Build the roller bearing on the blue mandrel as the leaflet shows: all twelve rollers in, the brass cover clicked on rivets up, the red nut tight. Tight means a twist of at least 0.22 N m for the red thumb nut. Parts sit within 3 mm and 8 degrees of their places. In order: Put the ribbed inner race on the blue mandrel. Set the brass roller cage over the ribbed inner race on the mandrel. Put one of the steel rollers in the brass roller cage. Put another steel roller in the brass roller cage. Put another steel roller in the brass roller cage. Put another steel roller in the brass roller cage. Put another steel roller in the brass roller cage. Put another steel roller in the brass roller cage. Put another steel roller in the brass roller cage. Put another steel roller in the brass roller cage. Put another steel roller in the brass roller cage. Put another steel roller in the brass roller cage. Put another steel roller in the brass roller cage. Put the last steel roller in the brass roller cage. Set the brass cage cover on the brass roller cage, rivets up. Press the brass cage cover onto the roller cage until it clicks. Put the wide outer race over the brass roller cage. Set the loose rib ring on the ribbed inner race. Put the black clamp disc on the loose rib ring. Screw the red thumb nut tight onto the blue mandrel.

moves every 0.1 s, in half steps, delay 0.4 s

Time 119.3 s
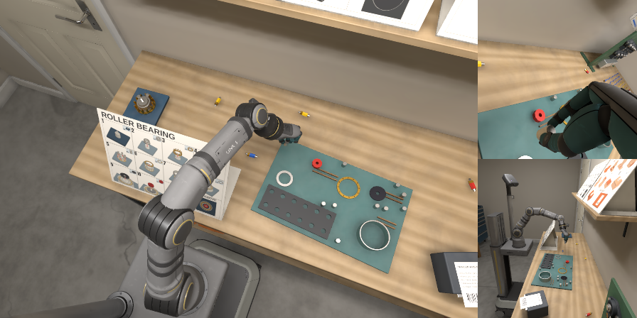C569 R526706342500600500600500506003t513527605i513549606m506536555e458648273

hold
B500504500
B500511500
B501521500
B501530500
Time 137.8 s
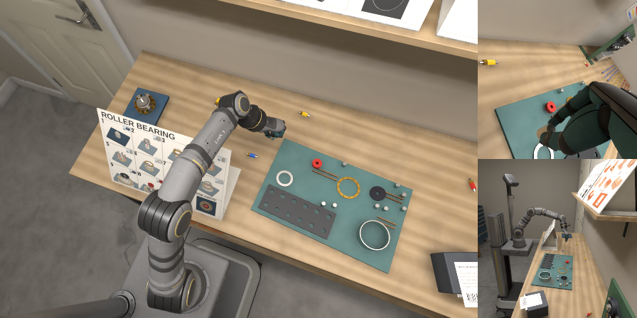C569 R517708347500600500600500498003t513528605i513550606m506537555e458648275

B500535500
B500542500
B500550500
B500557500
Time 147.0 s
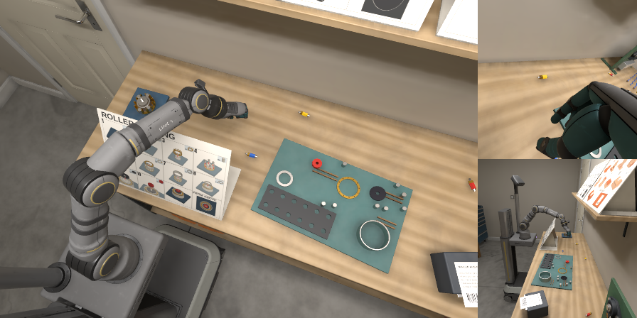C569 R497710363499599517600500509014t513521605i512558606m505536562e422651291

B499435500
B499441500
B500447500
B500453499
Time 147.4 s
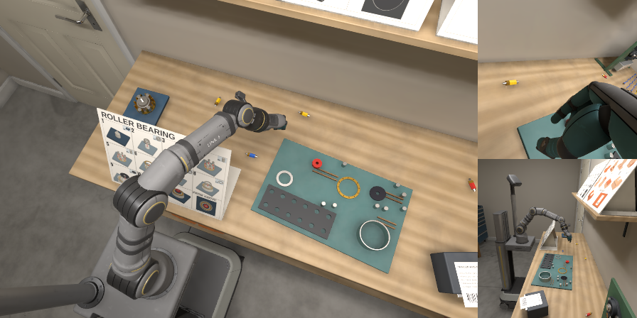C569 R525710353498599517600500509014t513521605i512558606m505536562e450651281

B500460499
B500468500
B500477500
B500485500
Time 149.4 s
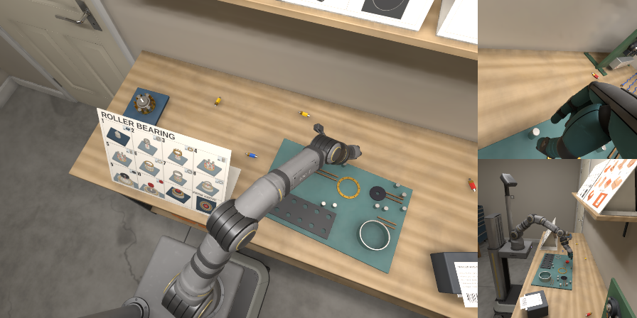C569 R577726334498599517600500508014t513521605i512558606m505536562e494661272

hold
hold
hold
R491518511
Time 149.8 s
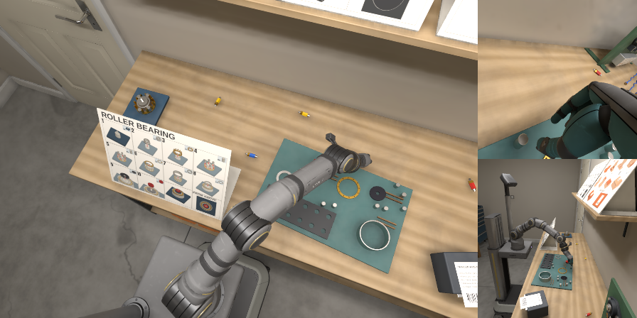C569 R583732332498599517600500508014t513521605i512558606m505536562e498665272

R484536519
R479554525
R482558523
R490544516
hold
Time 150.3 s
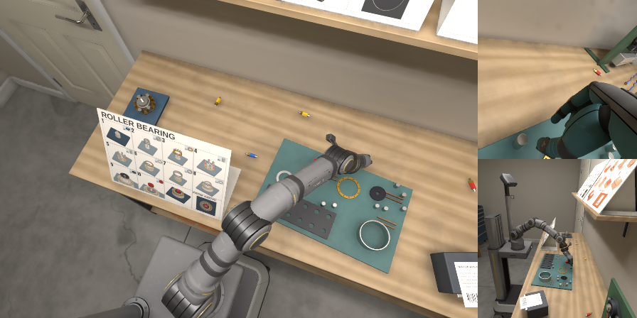C569 R582733332499598517600500508014t513521605i512558606m505536562e498665273

hold
hold
hold
hold
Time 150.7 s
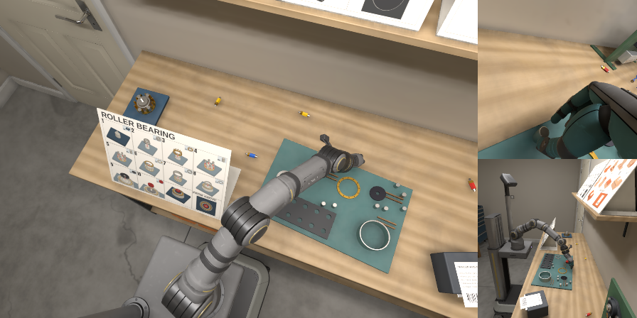C569 R580741336499599517600500508014t513521605i512558606m505536562e497668276

Rt500505500i501493500
hold
Rt500505500i501492500
Rt500505500i501492500
Rt500505500i501493500
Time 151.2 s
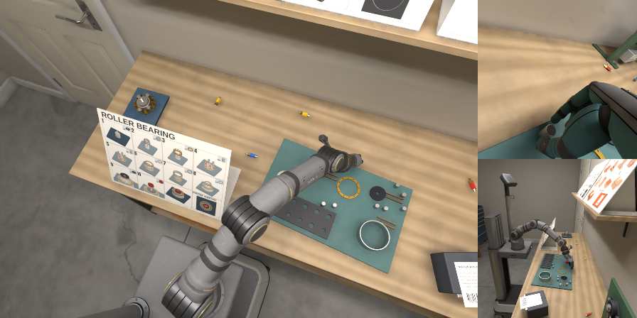C569 R580741336499598517600500508013t513522605i513557606m505536562e497669276

Rt500502499i501496498
Rt500506498i501492497m500500499
Rt501508497i501492496m500500497
Rt501510497i501492497
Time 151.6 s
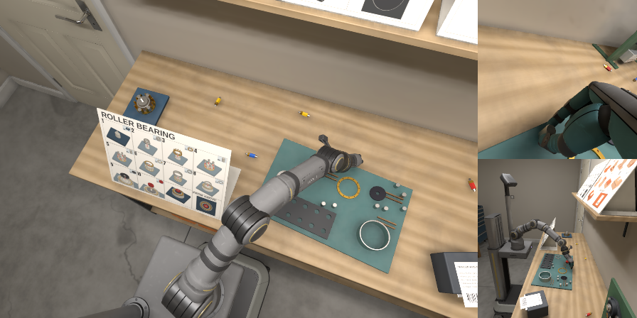C569 R580741336499598517600500508004t513526605i514549607m505536562e497669276

Rt501509498m500500497
Rt501508498m500500497
hold
hold
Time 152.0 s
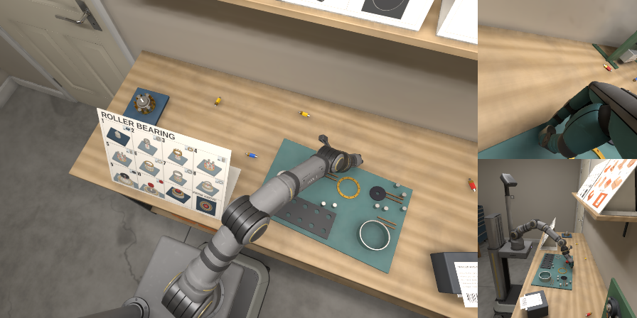C569 R580741336499598517600500508004t513526604i514548606m505536560e497669276

R500478500m500500497
R499452498500502500500
R497416500500508500500
R490386498500518500500
R466368494500530500500
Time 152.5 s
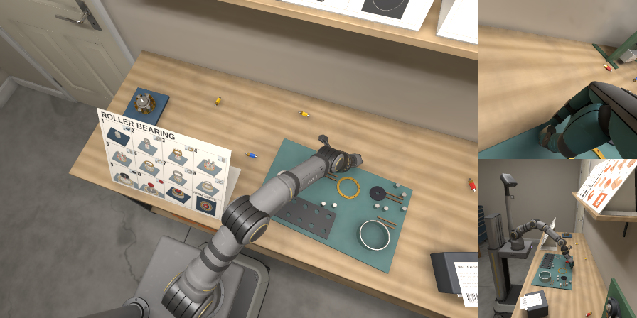C569 R580741336499599517600500508004t513526604i514548606m505537556e497668276

R437364490500540500500
R399380486500550500500
R369404485500556500500
R347428493500558500500
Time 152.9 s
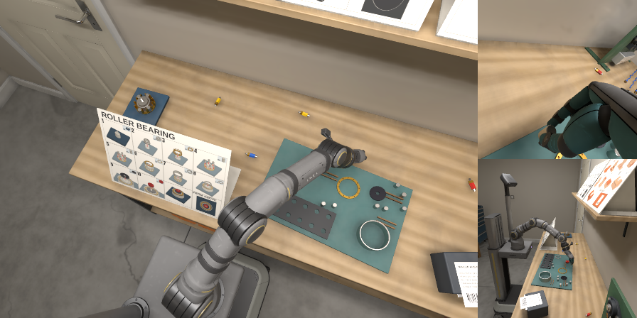C569 R579727336500598517600500502004t513526604i514548606m505537554e494664275

R338444506498560501500
R336450523498558501500
R340454540498554501500
R354458553497544500500
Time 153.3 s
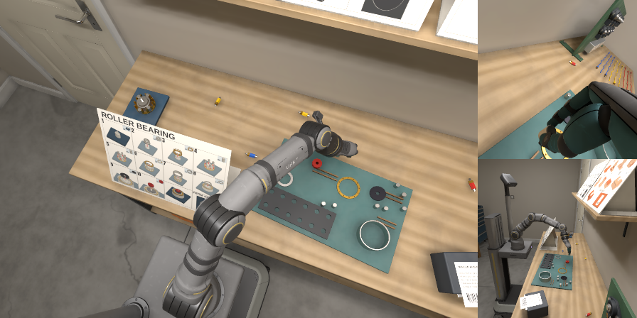C569 R562711334504598518597500476004t513526604i514548606m505537554e480654274

R369464558497534500500
R393472553498522501500
R418478543
R449486527
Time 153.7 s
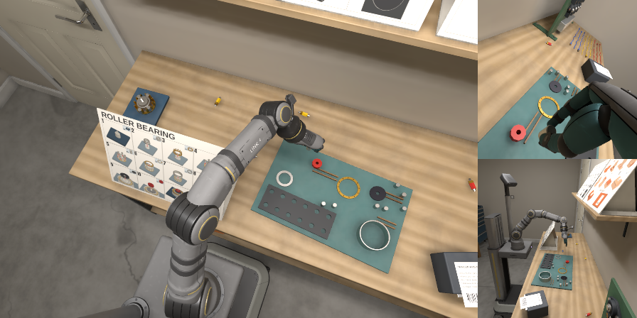C569 R537703340509598516585500448004t513526604i514548606m505537554e469653276

hold
hold
hold
hold
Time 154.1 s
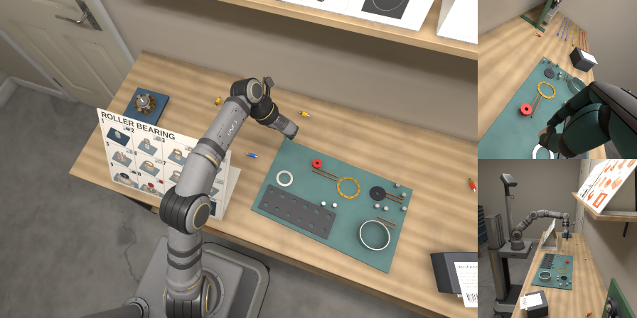C569 R525700346510598515582500442004t513526604i514548606m505537554e466656280

hold
hold
B500504500
B500511500
B500520500
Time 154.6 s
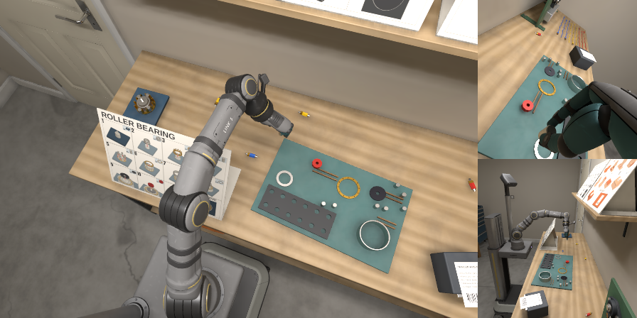C569 R524700347510598514582500442004t513526604i514548606m505537554e465657281

B500528500
B501536500
B501543499
B501551499
Rt502508498m500501500 B500557499
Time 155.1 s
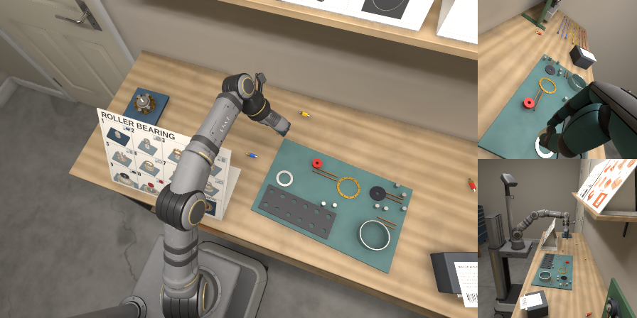C569 R519700349510598514582501442004t513526604i514548606m505537554e459657283

B500563500
B501567500
B501572500
B501575499
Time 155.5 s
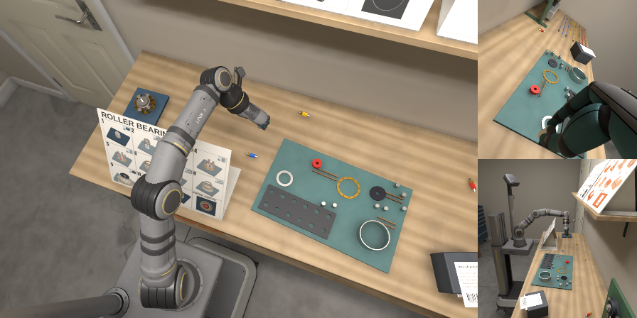C569 R503700355510598514581501442004t513526604i514548606m505537554e441657290

B501577499
B501578499
B501578500
B501577499
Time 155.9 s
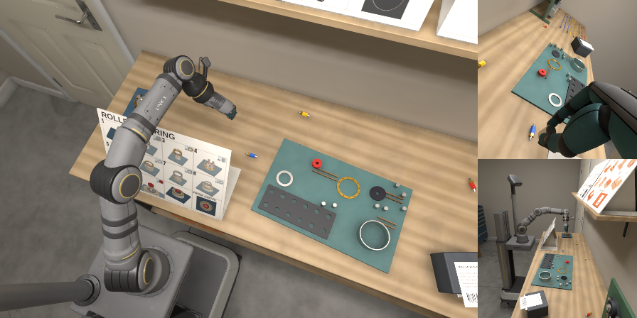C569 R477700365510598514581500442004t514526605i514548606m505538554e415657301

B501575499
B501573499
B500570500
B500565500
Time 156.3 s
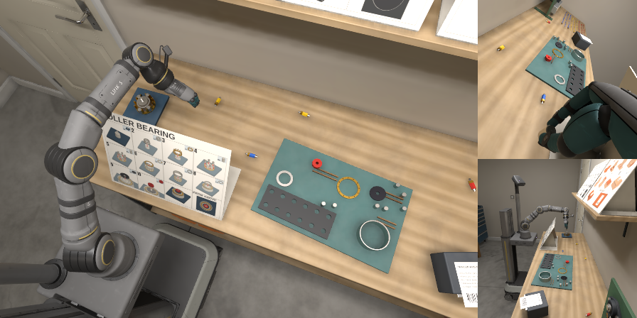C569 R448700377510598514581500442004t514526605i514548606m505538554e386657312

B500559500
B501553499
B501547499
B501540500
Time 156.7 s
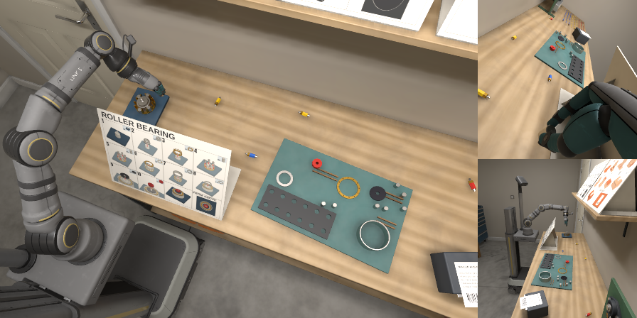C569 R422700387510598514581500442004t514526605i514548606m505538554e360657322

B500532500
B500523500
B500515500
hold
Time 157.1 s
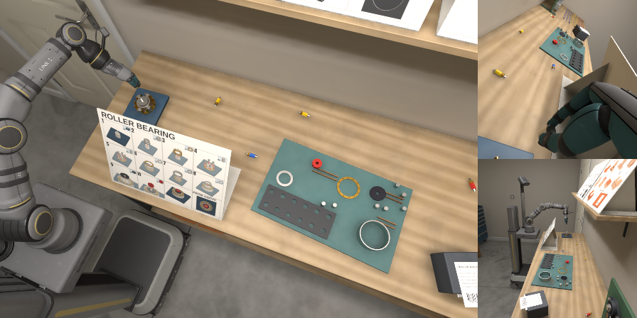C569 R403700395510598514581500441004t514526605i514548606m505538554e343657330

hold
hold
hold
hold
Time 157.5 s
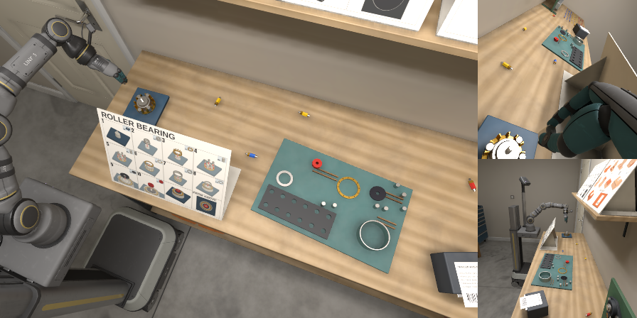C569 R395700398510598514581500441004t514526605i514548606m505538554e336657332

hold
hold
R484510500
R472522501
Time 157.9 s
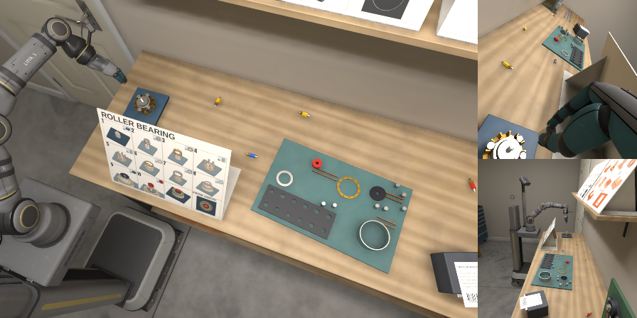C569 R395700398510598514581500441004t514526605i514548606m505538554e336657332

R470540502
R477556501
R490568501
R497574500
R500576500
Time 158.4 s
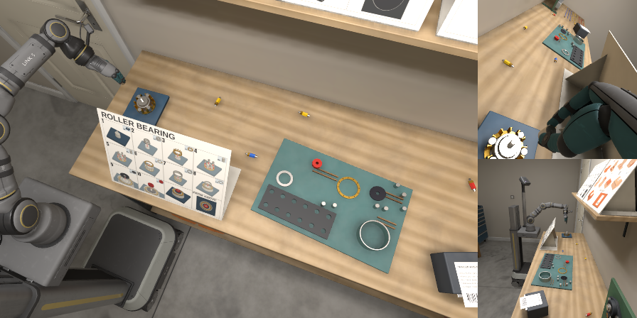C569 R392702398510598514581500442004t514526605i514548606m505538554e335656332

R502576499
R500576500
R502576499
R502572499
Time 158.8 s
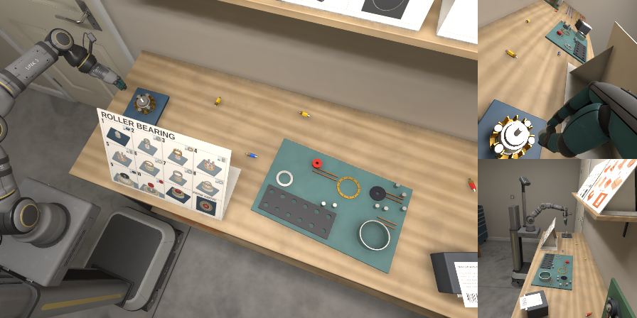C569 R391713398510598514581500441004t514526605i514548606m505538554e333657332

R502564499
R502544499
R500526500
hold
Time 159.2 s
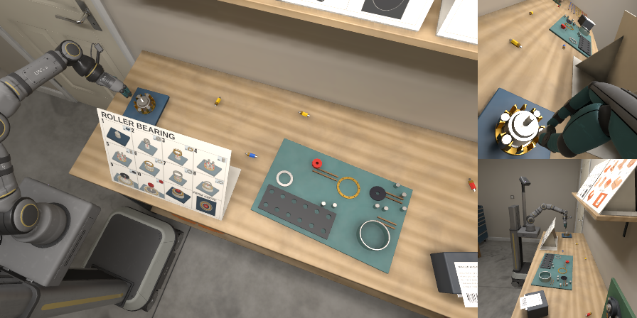C569 R391724398510598514581500441004t514526605i514548606m505538554e333659335

hold
hold
hold
R503506500500500503500t501509498i501493498
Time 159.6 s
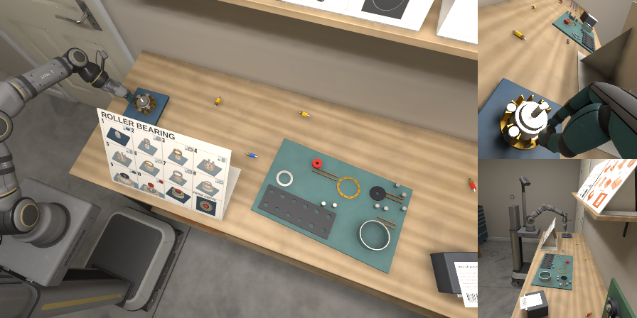C569 R391730398510598514581500441004t514526605i514548606m505538554e333661336

R506512500498500504500
R506518500
R506522500
R503522500
R503522500
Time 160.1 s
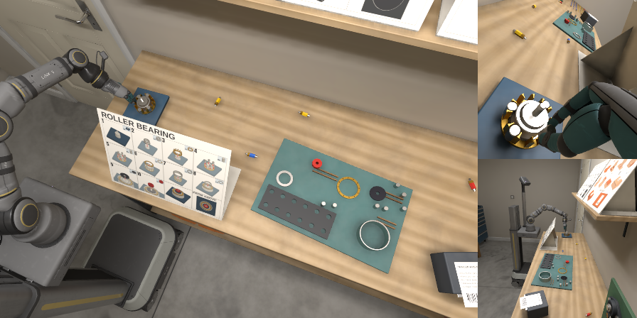C569 R391731398509599514581501441004t514527605i514549606m505538554e333661336

hold
R503510500
hold
hold
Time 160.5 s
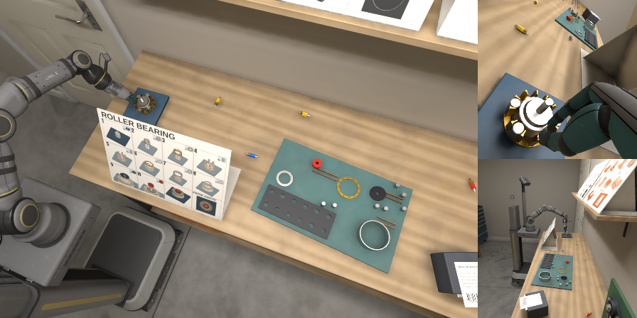C569 R391734398508599513581501441004t514527605i514549606m505538554e333663337

hold
Rt500506498i500494498
R503498500t500502499i500498499
Rt500499500i500501500
R502492499t500499500i500502500
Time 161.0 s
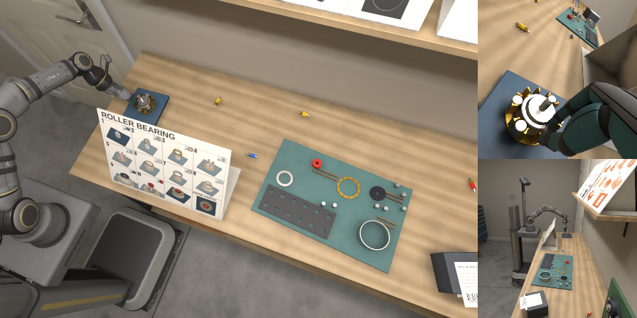C569 R391735398508599514581501441004t514527605i514549606m505538554e334663338

R502470499500496500500t500499500i500502500
R504444499500490500500t500498500i500503500
R513412497500472500500t500495500i500507500m500500501
R526390494500452500500i500508500m500500502
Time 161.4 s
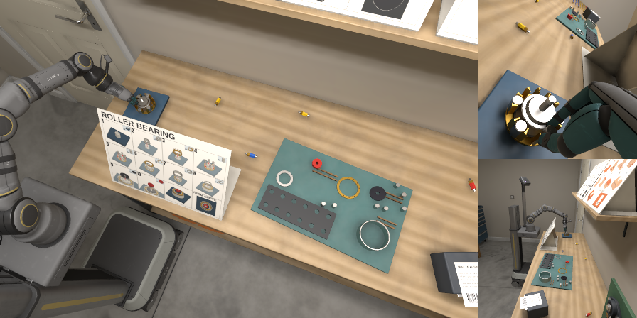C569 R391735398508599513581501441006t513525605i513549606m505538554e334663338

R552394487502436499500t500498500m500498504
R577410482502426499500i499502500m500498504
R600436478502422499500m500500502
R615454475502420499500m500500502
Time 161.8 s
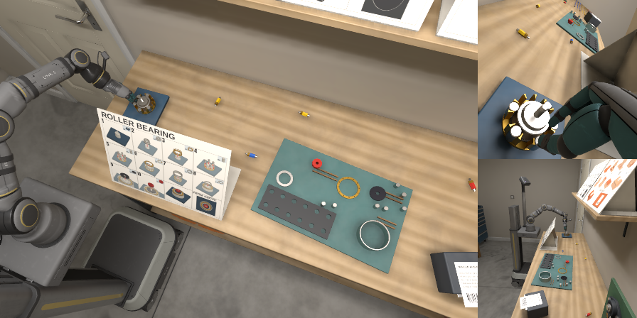C569 R392727398507599514585501447011t513522605i513554606m505538555e334658333

R626466471503422497500t499500500m500500502
R630470470503428497500m500500502
R620474474502446496500m500500502
R600478478502464496500
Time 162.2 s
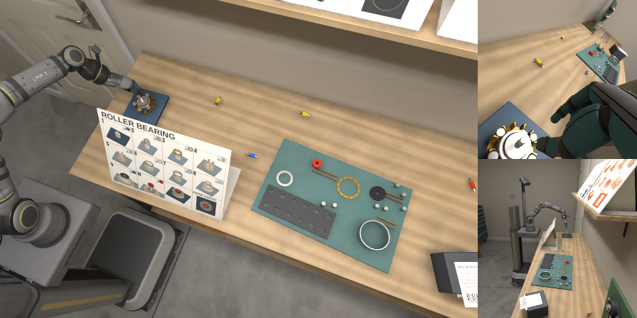C569 R402714396501599516598502482014t513521605i513558606m505536559e339649323

R566486485
R538492492502492499500m500501501
hold
hold
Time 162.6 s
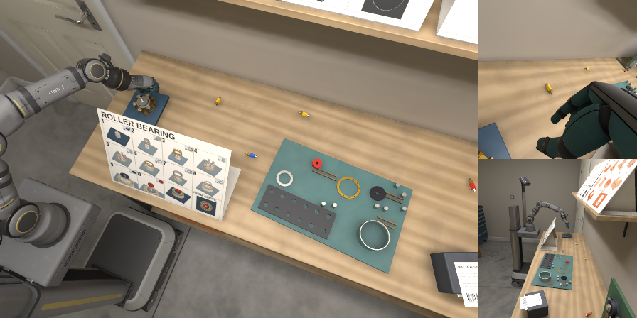C569 R420709392496599516599501517013t512521605i512558606m505536561e348648318

hold
hold
hold
hold
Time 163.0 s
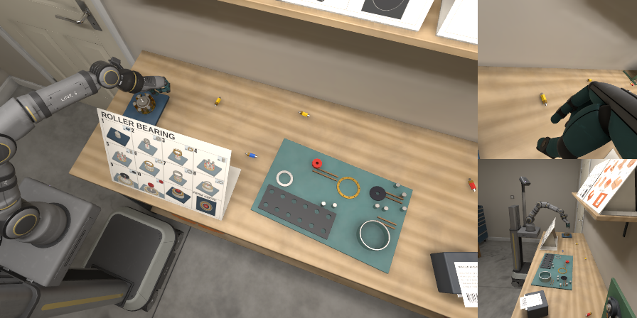C569 R427708390496599517597500522014t512521605i512558606m505536562e350649317

R498500501
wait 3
R500500500
hold
hold
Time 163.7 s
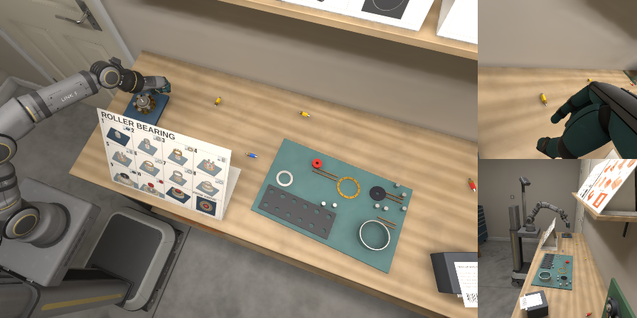C569 R426708390496599517598500522014t512521605i512558606m505537562e350649317

B500498500
B500493500
B500484500
B500475500
B499466501
B499457501
B499450501
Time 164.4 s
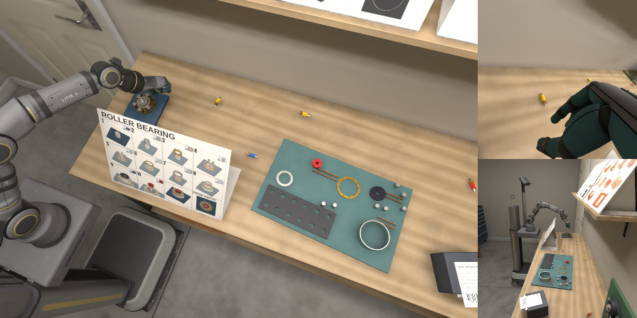C569 R428708390497599517598500522014t512521605i512558606m505537562e353649316

B500443501
B500438501
B499432501
B499428501
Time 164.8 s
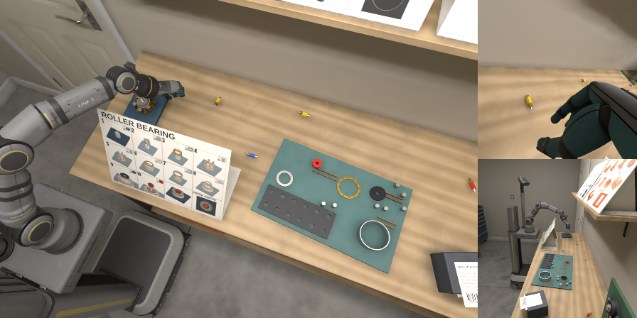C569 R443708383496599517597500522014t512521605i513558606m505537562e368649310

B499425501
B499424501
B499423501
B499423501
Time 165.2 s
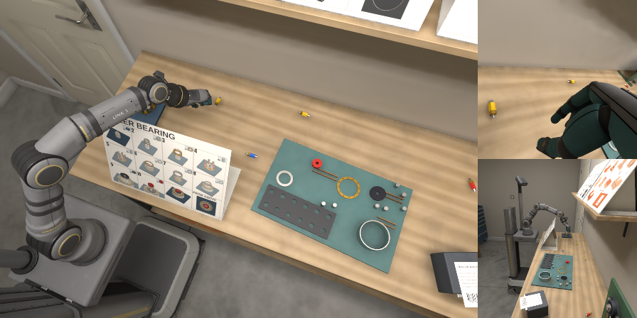C569 R467708374496599517597500523014t512521605i513558606m505537562e392649301

B499424501
B499427501
B499431501
B500436501
